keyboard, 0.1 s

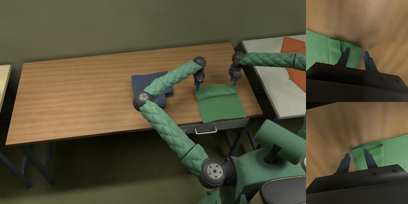R 552 1484 1297, 2 99 -12, 13 -12 -98, 42. L 286 1485 1260, 1 99 -12, -14 12 98, 42. Base. Camera 1656, -1 80 60, 100 2 0

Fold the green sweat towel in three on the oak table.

R> f5 s1 i1 L> f6 s1 i1
